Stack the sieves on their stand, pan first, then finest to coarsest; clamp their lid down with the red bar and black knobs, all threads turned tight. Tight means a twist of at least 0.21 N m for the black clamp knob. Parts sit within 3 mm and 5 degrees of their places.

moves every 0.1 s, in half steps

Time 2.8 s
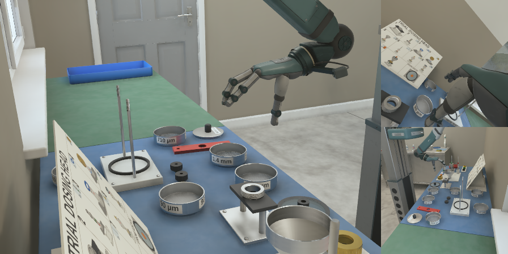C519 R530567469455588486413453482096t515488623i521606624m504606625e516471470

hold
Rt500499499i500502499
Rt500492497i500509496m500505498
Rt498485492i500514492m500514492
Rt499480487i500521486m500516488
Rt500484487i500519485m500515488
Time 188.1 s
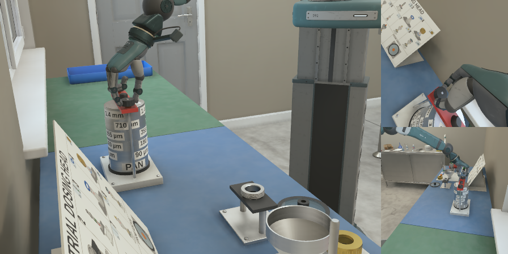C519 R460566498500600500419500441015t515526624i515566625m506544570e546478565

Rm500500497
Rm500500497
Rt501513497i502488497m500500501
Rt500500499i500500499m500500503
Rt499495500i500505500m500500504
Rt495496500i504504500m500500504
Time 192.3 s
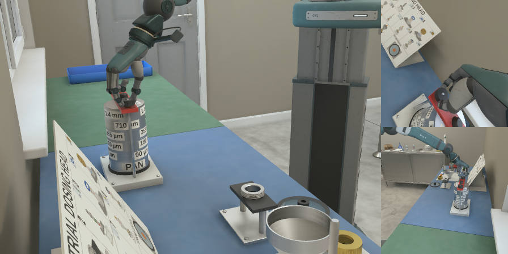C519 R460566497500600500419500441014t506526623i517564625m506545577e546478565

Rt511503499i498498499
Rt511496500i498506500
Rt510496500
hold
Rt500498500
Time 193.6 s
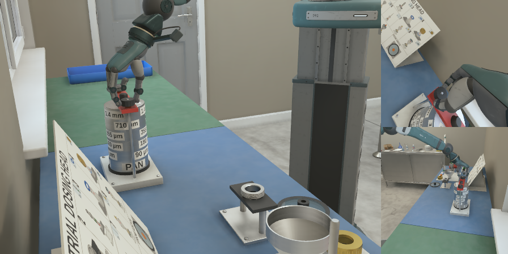C519 R460566498500600500419500441018t515523624i515568625m507544574e546478565

Rt500499500i500496500
Rt500503499
Rt501510498i502492498m500500497
Rt501516496i502487496
Rt501516496i502487496m500500497
Rt501516496i502486496m500500497
Rm500500497
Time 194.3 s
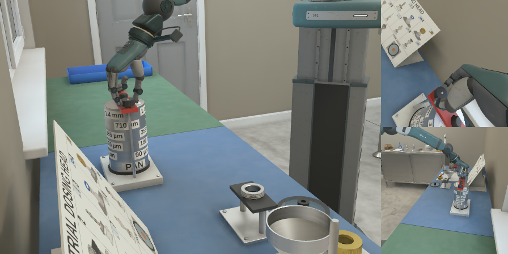C519 R460566498500600500419500441015t516525624i515566625m507544570e546478565

Rm500500497
Rm500500497
hold
Rm500500497
hold
Rm500500497
hold
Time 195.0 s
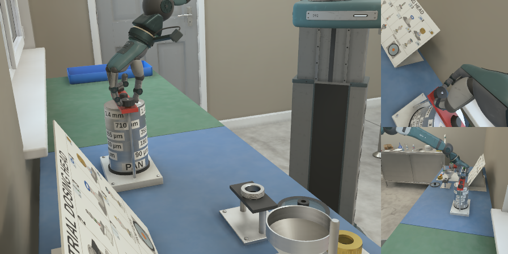C519 R460566498500600500419500441015t516525624i516566625m507544564e546478565

hold
Rm500501499
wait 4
Rt501513497i502488497m500500501
Rt500499500i500501500m500500502
Rt499495500i501505500m500500503
Rt494496500i505504500
Rt487501500i512500500m500500502
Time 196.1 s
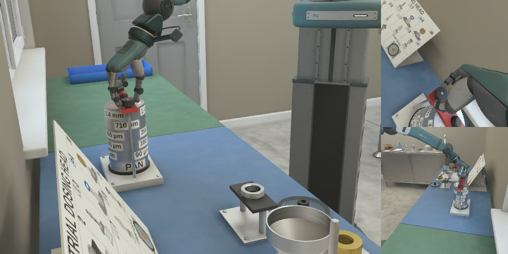C519 R460566498500600500419500441021t512521624i519570625m507545565e546478565

Rt484506500i516494500m500500502
Rt486508500i512492500
Rt495510500i504490499m500500502
Rt506514499i496487497
Rt512516498i491484495
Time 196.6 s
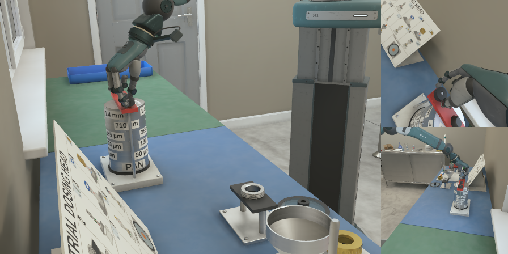C519 R460566498500600500419500441004t499533624i532559624m507545568e546478565

Rt515510499i492488496
hold
Rt514510498i492489495m500500501
Rt515510498
Rt517511497i492488495
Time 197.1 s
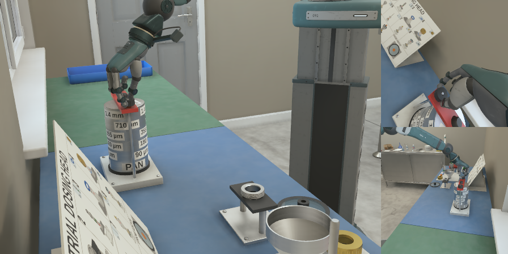C519 R460566498500600500419500441006t500531623i527560625m507545569e546478565

Rt518512497i492488495
Rt519513496i492488495
Rt520514496i493488495
Rt521515496
Rt517497501i495504500
